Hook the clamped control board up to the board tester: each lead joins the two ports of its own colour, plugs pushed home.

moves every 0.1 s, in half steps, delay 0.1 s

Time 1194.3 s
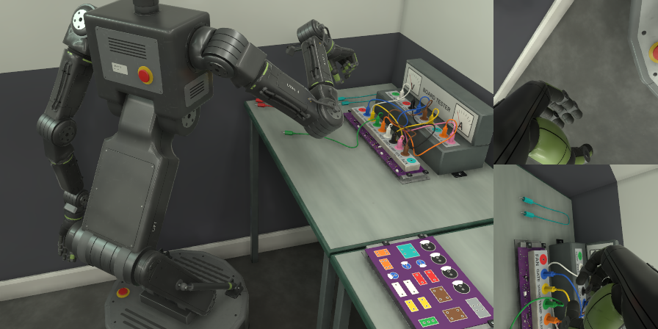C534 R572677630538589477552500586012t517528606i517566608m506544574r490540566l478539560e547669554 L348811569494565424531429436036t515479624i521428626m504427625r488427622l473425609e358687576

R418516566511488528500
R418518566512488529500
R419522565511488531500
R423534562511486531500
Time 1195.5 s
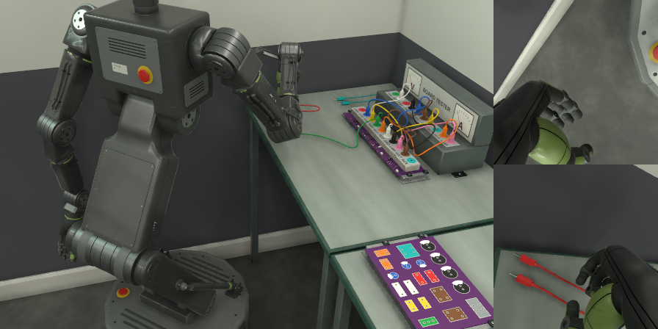C534 R523706668480598503523502597012t517528606i517566608m506544574r490540566l478539560e522685572 L348811569494565424531429436036t515479624i521428626m504427625r488427622l473425609e358687576

R473536523508492517500
R485522512505494510500
R494510506
hold
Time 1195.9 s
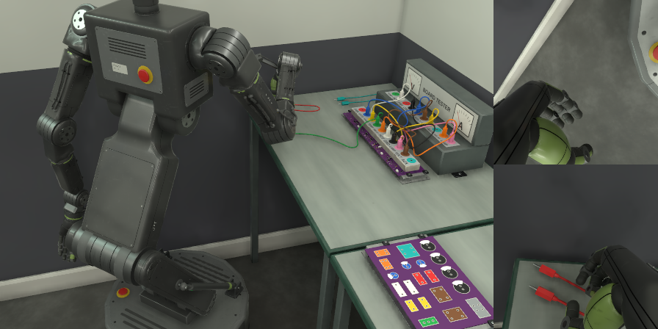C534 R519711672471596505519500598012t517528606i517566608m506544574r490540566l478539560e520686573 L348811569494565424531429436036t515479624i521428626m504427625r488427622l473425609e358687576

hold
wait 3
R502500497
hold
hold
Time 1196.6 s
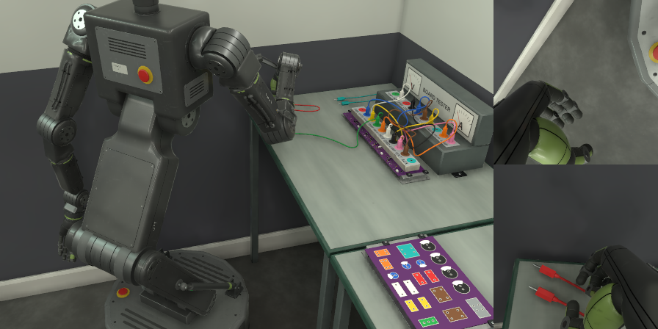C534 R519711671472596506519500598012t517528606i517566608m506544574r490540566l478539560e520686572 L348811569494565424531429436036t515479624i521428626m504427625r488427622l473425609e358687576

hold
R487510501500502500500
R473520502500504500500
R467524500500506500500
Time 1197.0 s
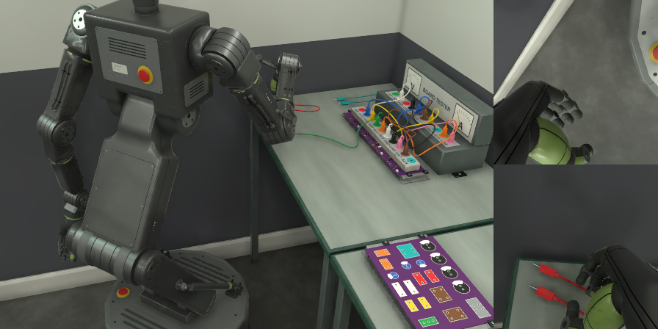C534 R517713671471596506520500598012t517528606i517566608m506544574r490540566l478539560e518688572 L348811569494565424531429436036t515479624i521428626m504427625r488427622l473425609e358687576

R467524500e490506489
R476524497500502500500e499504487
R487524494e497506486
R493522493
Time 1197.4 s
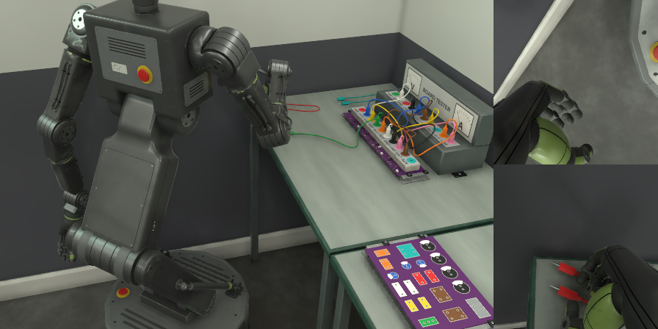C534 R511718671472596506523500597012t517528606i517566608m506544574r490540566l478539560e516689569 L347811569494565424531429436036t515479624i521428626m504427625r488427622l473425609e358687577

R499516494
R502508497
hold
hold
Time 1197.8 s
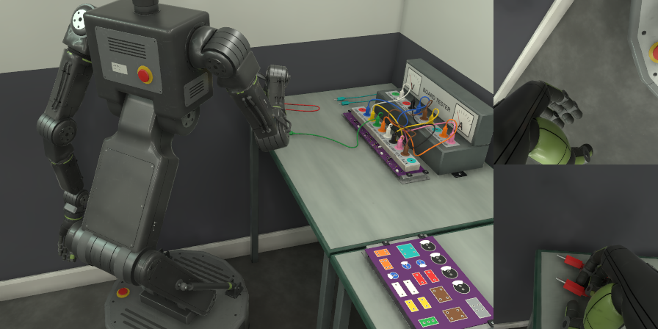C534 R510721670472596507523500597012t517528606i517566608m506544574r490540566l478539560e516690568 L347811569494565424531429436036t515479624i521428626m504427625r488427622l473425609e358687576

Rt500505500i500495500
R501504498
R501506498i501495500
Ri501495500
